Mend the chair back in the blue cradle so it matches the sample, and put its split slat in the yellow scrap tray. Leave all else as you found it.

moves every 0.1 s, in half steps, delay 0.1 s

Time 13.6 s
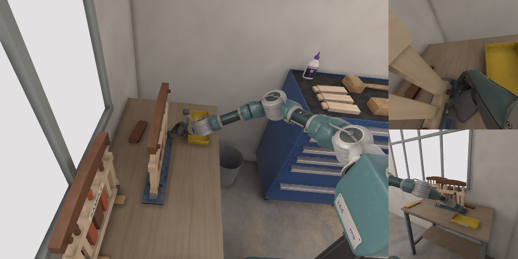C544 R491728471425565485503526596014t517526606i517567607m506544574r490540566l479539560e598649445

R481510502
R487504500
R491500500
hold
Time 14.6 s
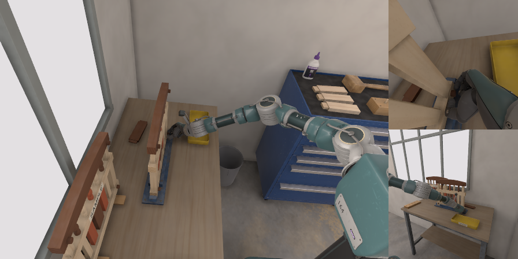C544 R487730472425565486504526597013t517527606i517566607m506544574r490540566l479539560e593652441

Rt501504500i501495500
Ri500495500
Rt500502500i500495500
R496496494t500502500i500495500
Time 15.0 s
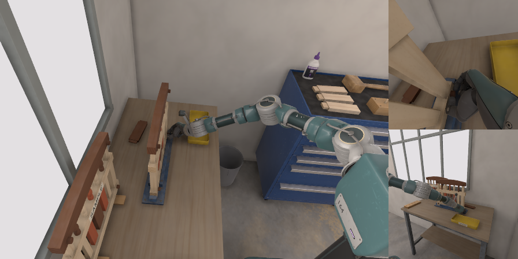C544 R487731472425565486504526597007t517531606i518562608m506544574r490540566l479539560e593652441

Rt501503500i501495500
Rt501498500i501495500
Rt501500500i500499500
Rt501510495i501492495m500500498r500500498l500500499
Rt502520490i503484490m500500497r500500497l500500497
Rt504525485i505479485m500500497r500500497
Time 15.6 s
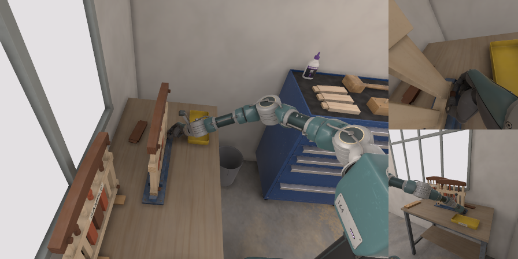C544 R487731472425565486504526597004t517532606i518559607m506544574r490540566l479539559e593652441

Rt504523486m500500497r500500497l501500497
Rt504524485i505477484m500500497r500500497
Rm500500497r500500497l501501498
Rm500500497r500500497l500500498
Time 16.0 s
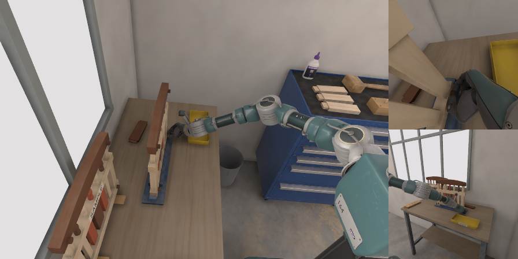C544 R487731472425565486504526597002t517534606i518559607m506544570r490540562l479540556e593652441

hold
R498496495m500500497r500501497l500500498
R501496494
R508496493m500500497l500501498
R514498494
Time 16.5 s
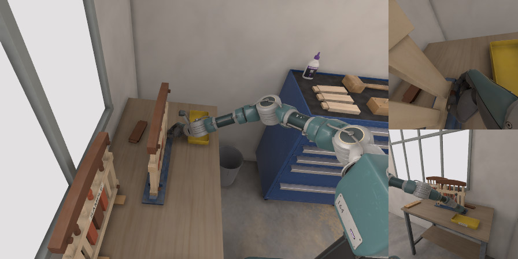C544 R487730472425565486504526597002t517534606i518559608m506544565r490540558l479540553e593652441

R521498495t503523485m500501498r499501499l500501499e519506507
R525498495e523508507
R527498495e523508507
R525496495i506476482r500502499l500501499e519504507
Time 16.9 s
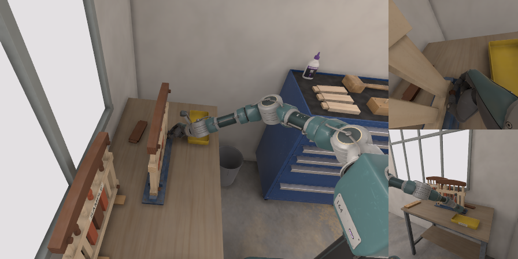C544 R489730471425564485504526596002t519535606i518559608m506544563r490541557l478541552e596653443

R522498495e515506505
R517498497e512506504
Re506508501
R505498498
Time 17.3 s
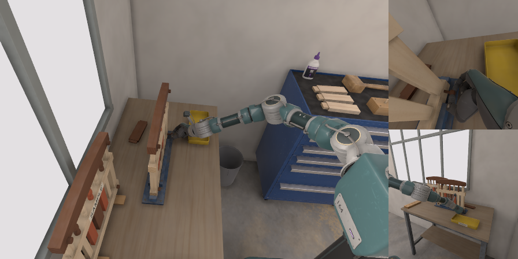C544 R493730471425565485504526596002t519535606i518559609m506545563r490543556l478542551e600653444

hold
Rt500521486i505477483
Rt500517489i505481486m500501499r500501499
Rt499512493i503484490m500501498r500501498l500500499
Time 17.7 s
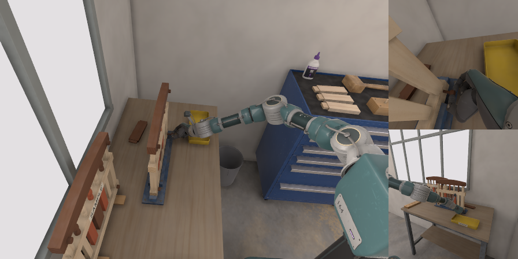C544 R493730471425565486504526597002t519535606i518559609m506545563r490543556l478542551e600654444

Rt499509495i503487492
Rm500499500r499500500
Rt500512493i501485490r500500501l501500501
Rt501515491i500483488m500500501
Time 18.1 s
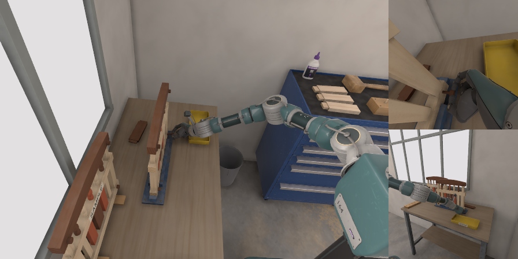C544 R494731472425565486504526597003t518534606i522559609m506546561r490544554l478542550e601654444

R501496494t502517489i501481486r500500501
Rt501514492i502484490
Rt500505498i502494497
Rt500499500i501500500m500499500r500500499
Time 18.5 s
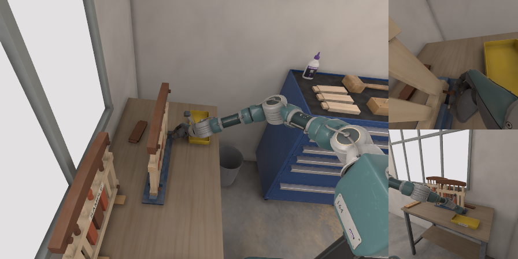C544 R493730471425565486504526597003t517534606i518559608m506545562r490544556l478542551e600654444

Rt500498500i501501500
Rt500498500i501502500
Rt500497500i501502500
Rt500495501i500506500m500500501r500499501l500499501
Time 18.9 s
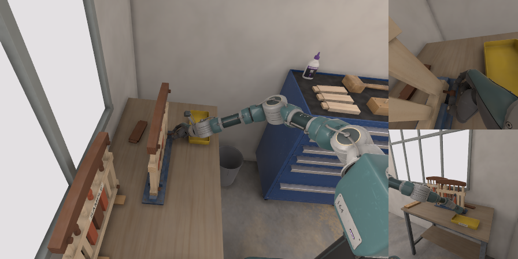C544 R493730471425565485504526597006t517532606i520561609m506545562r490544555l478542551e600654444

Rt500495500i498507499m500499506r500499502l500500503
Rt500497500i498504499m500500507r500498506l500499503
Ri498501499m500501507r500499504l501498506
Rm500500506r500498506l500498504
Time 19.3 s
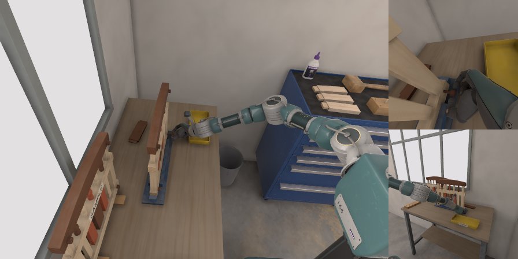C544 R493730471425565485504526597014t517527607i519568608m506544567r490542558l478542553e600654444

R508496497m500499505r500499505
R513490497r500499504l500500502
R522478495
R529468492502500501500t499499500i499501501r500500501
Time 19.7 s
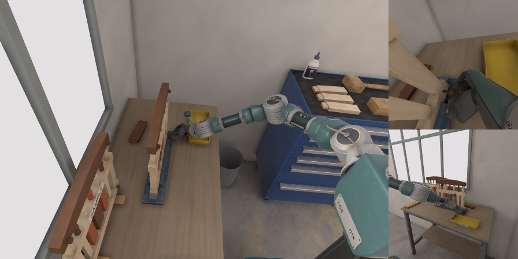C544 R494730471425565485504526597014t517526607i518567607m506543574r490540565l478540557e601653445

R533460478504500500500l501500501
R529460459506500501500t500499500i500501500
R517468430512500499500
R504480406518500500500l500499501
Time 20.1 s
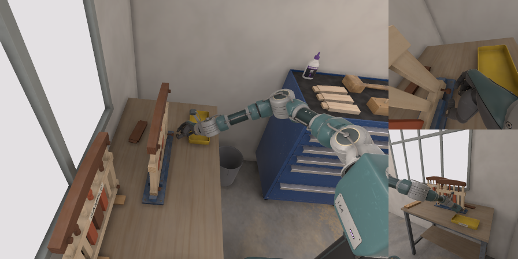C544 R500723467425565487504523597015t517526607i517568608m506543574r490540566l479540559e608648449

R493492387521500499500
R491498382522500500500
R491500379522500500500e471564463
R491500382522500500500e476578454
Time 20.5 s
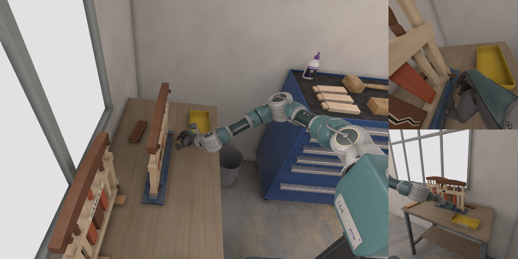C544 R499721447425566496504510599015t517525607i518568608m506543574r490540566l478539560e605653446

R493502383521500499500e470578447
R490500381522500500500e466576438
R489500378522500500500
R491502379522500500500
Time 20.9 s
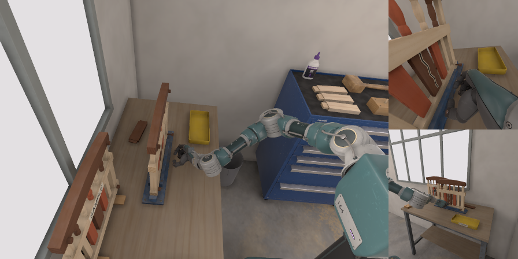C544 R497721424426567506504495600015t517525607i518568608m506543574r490540566l478539560e599668436

R491502384521500499500
R489504392520500501500e450538426
R486510411518500500500e455528433
R485516432513500500500e465522440
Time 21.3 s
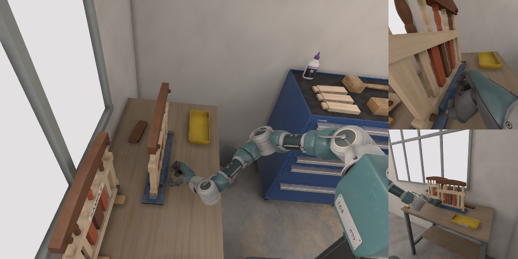C544 R495721401426565516504480598015t517525607i518568608m506543574r490540566l478539560e589679421

R486518460e477516457
R490518479503500499500e486508473
R495514493502500501500
R497506496
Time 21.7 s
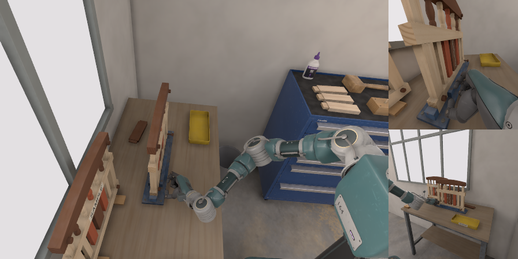C544 R492724392426564520504474597015t517525607i518568608m506543574r490540566l478539560e584682412

R499502497
hold
hold
hold
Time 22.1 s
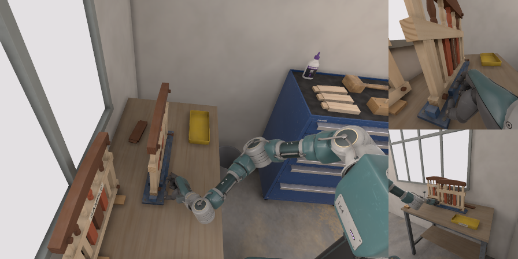C544 R491726391426564520504474596015t517525607i518568608m506543574r490540566l478539560e583683411

hold
R498502499
R491508500
R482514500
R476518499
R476514499498498499500
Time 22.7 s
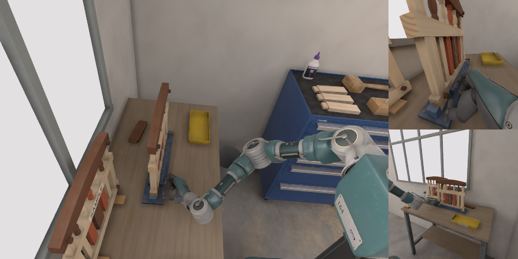C544 R489728392426564520504474596015t517525607i518568608m506543574r490540566l478539560e583683409

R479510498
R487504500
R492502498
R496498498
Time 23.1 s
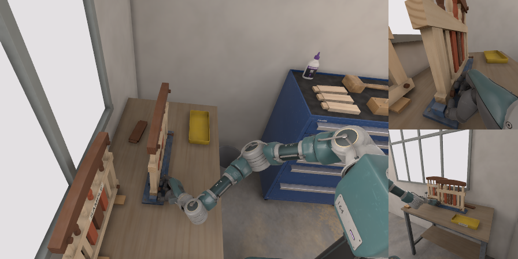C544 R484730392426565519503475597015t517525607i518568608m506543574r490540566l478539560e581683406

hold
hold
Rt501503500i500498501
Rt501505500i500495501
hold
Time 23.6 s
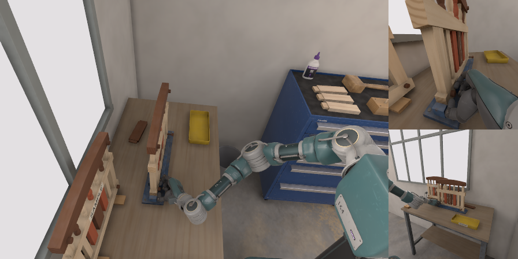C544 R484730392426565519503475597014t517526606i517568608m506543574r490540566l478539560e580683406

Ri501495500
Ri501495500
Rt500501500i501495500
Rt500502500i501495500
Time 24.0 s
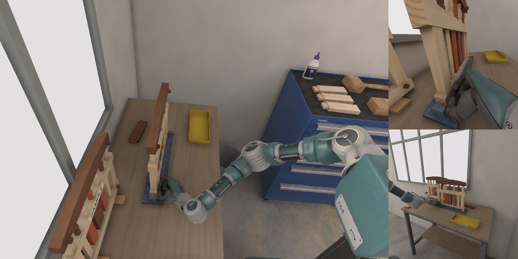C544 R484730392426565520503475597008t518530606i518563608m507543574r490540566l478539560e580683406

Rt500503500i500495500
Rt500499500i500495500
Rt500499500i500499500
Rt501509496i502492496m500500499r500500499l501501499
Rt502519490i503484489m500500497r500500497l501500497
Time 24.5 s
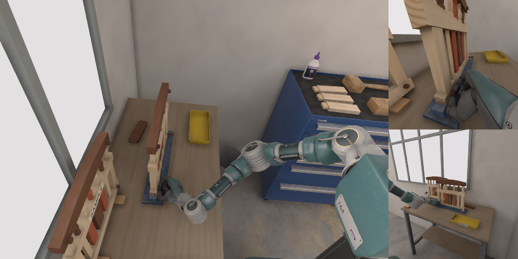C544 R484730392426565519503475597005t517531606i518559608m507543574r490540566l478539560e580683406

Rt503524486i505478485l501500497
Rm500500497r500500497l501500497
Rt503523485i504477484m500500497r500500497l501500497
R497498496m500500497
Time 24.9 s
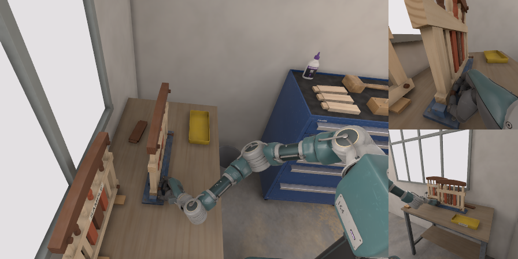C544 R484731392426565519503475597002t517534606i518559607m507543571r490540563l479539557e580683406

Rm500500497r500500497l500500498
hold
R499498497m500500497r500501497l500501498
R504498497
R508498497
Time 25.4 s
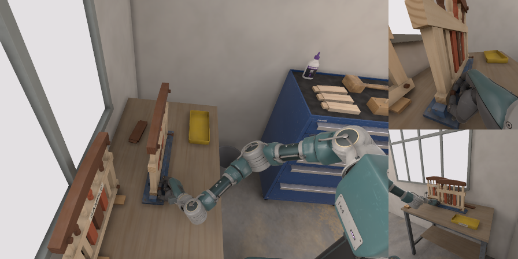C544 R484730392426565519503475597002t517534606i518559608m507543566r490540559l479539553e580683406

R515498496m500501498r499501499l500501499
R521500497t503519488i505479485m500501498r499501498
R524500496t502518489i504480486l500501499
R526498497t502520487i505478484m500501499r500501499l500501499
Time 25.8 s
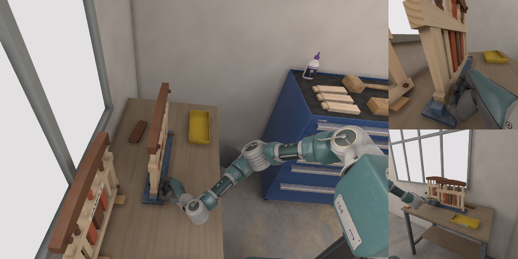C544 R486731392426565519503475597002t519534606i518559608m507544563r490541557l479541552e582683407

R526498497t502523485i506477482r500502499
R521498497e505498509
R517498497e501496507
R510498498
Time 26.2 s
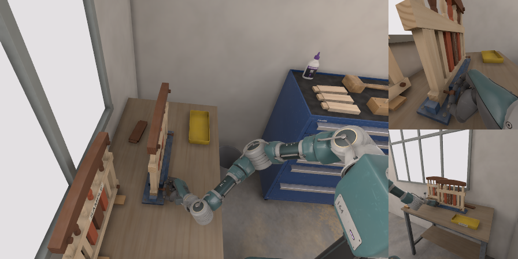C544 R490730391426565519503475597003t519534606i518559608m507545563r490543556l478542551e584684409

R505500498
hold
R501498498t501519488i505479485
Rt500515491i504483488m500501498r500501499l500501499
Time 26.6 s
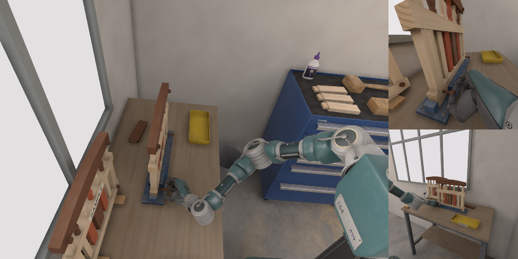C544 R491731391426565519503475597003t519534606i518559608m507545563r490543556l478542551e584683409

Rt499510494i503487491
Rt500509495i503488492m500500499
Rm500499501l500499500
hold
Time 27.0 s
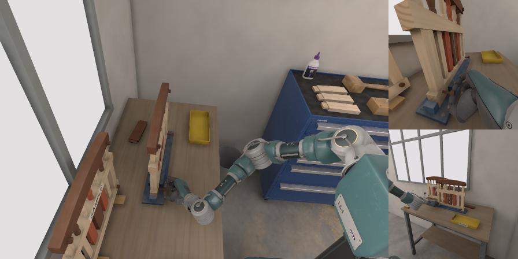C544 R491730392426565519503475597004t518534606i521559608m507546561r490544555l478543550e584683409

Rt500512494i500486491r500499501
Rt501515492i500484489m500500501l501500501
Rt501512494i500485491
Rt501504498i503494497r500501499l500501500
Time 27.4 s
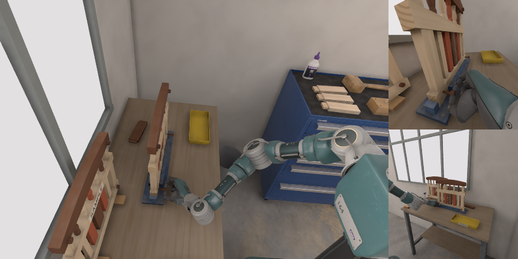C544 R490730392426565519503475597003t518534606i518559608m507545562r490543556l478542550e584683409

Rt500499500i503500500m500500499l499500499
Rt500498500i501501500
Rt500498500i501502500
Rt500497500i500502500
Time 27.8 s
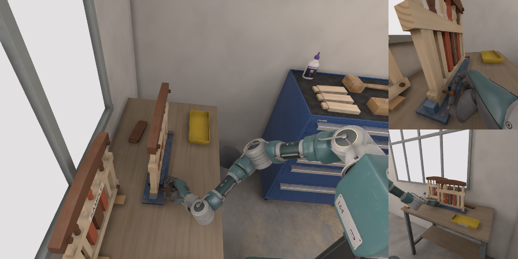C544 R491730391426565519503475597006t518532606i522560608m507545562r490544555l477542550e584683409

Rt500494501i500507500m500499503r500499502l501499502
Rt499496500i497507500m500499506r500497506l501499503
Ri497504500m500500507r500498504l501498506
Ri497501500m500500506r500498506l501499503
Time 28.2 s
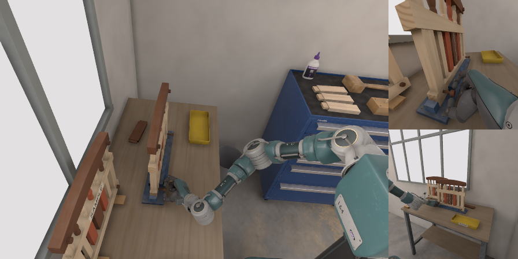C544 R490730391426565519503475597014t518527607i521567608m507544566r490542558l478541552e584683409

Ri498499500m500500506r500500504l501499505
R505496498m500499505r500500504l501499504
R510494498r500500502l501499504
R516486499r500500502l500500502e513506506
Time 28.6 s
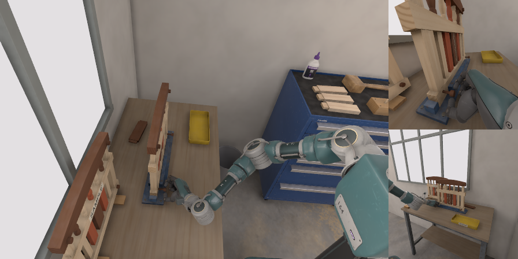C544 R491730391426565519503475597013t517527606i518567608m507544573r490541563l479539557e584683409

R523478498l500500501e522512509
R530468499r500499502e524508514
R530464497e523506516
R525464499e521506512
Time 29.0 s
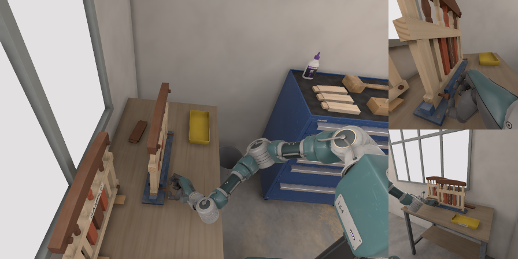C544 R496725391426565519503475597013t517527606i518567608m507543574r490540566l479539559e588685412

R519472498e517508506
R513482497
R506490496
hold
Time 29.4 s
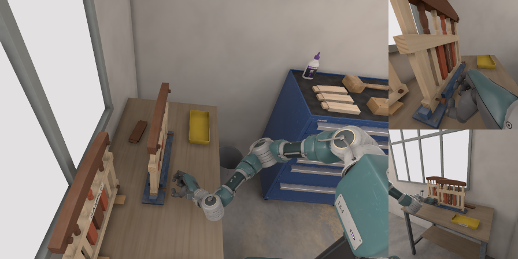C544 R499721391426565519503475597013t517527606i518567608m507543574r490540566l479539559e591686414

hold
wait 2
Rt500497504i499504505m499500504
Rt501488514i500516515m498505523
Rt502475517i503530516m498529544
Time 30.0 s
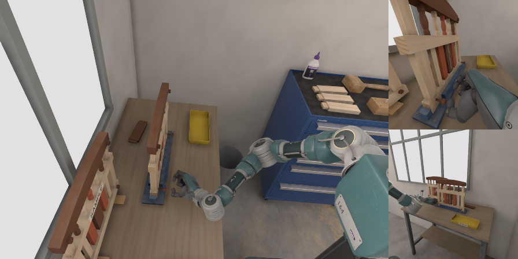C544 R499720391426565519503475597016t517525609i517570612m506543577r490540566l479539559e591686414

Rt499469512i504529510m501552544
Rt499474503i504518501m503552526
Rt497485499i504508499m501537507
Ri503504499m500517500
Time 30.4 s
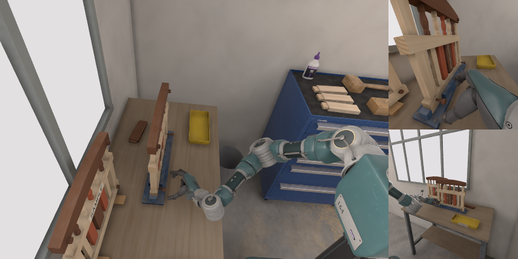C544 R499720391426565519503475597092t517492624i522603625m507595626r490540566l479539559e591686414

hold
hold
R504488502502496496500t500510502i500495501m500494500
R504472506505490494500t500511501i500490500m500488500
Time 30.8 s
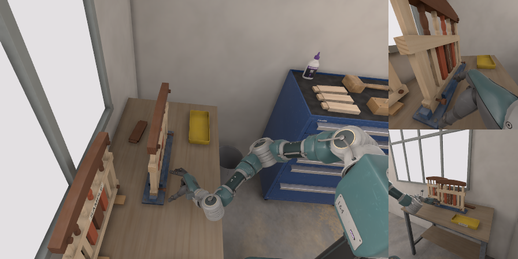C544 R499720391426565519503475597096t515488623i524604625m506606625r490540566l479539559e591686414

R506448514508480488500t500512501i500490500m500488500
R508428520510470480500t499511500i500493499m500488500
R509406527512460475500t499511500i500492499m500488500e516426586
R510394529513456473500t500503500i500499500m500498500e517410591
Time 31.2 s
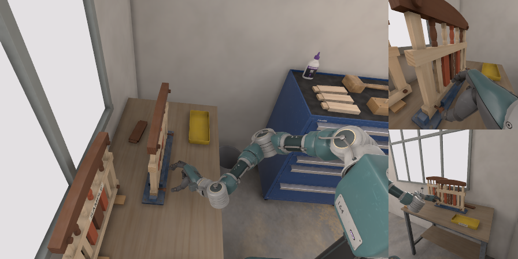C544 R500709394431571512485470594072t515504625i524592626m506590625r490540566l479539559e593680422

R510388529514454471500t501519499i499490500m500492499r500501498l500500498e522402587
R508388529515452470500t500503500i500496500m500497500r499500500l501500500e527402576
R506386532515452470500l500500501e532398567
R503388535515452470500i501500500r500500501l500500501e535400560
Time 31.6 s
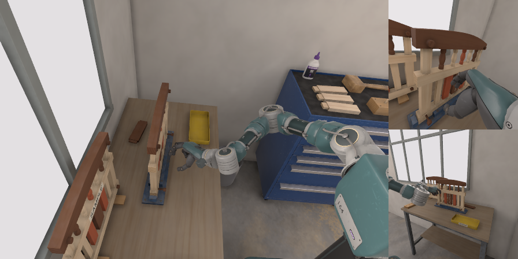C544 R502688400445584499449468580053t515515625i523583625m506583625r490540565l479539559e597662439

R495392542514454471500i500499500
R488400547513454473500i500499500
R481404553513456473500
R475406555513458473500
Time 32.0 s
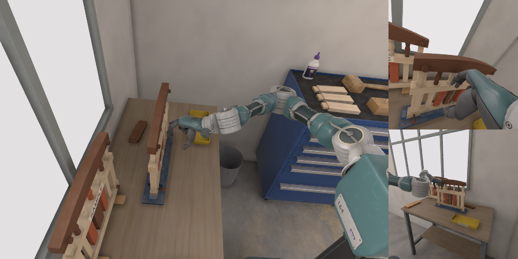C544 R501667409464593493421474556057t515511625i524583625m506583625r490540566l478539560e602644448

R472406556513458473500
R470410556512458475500t500498500i500501500m500501500
R463424553512458475500
R454440548513460478500t500499500
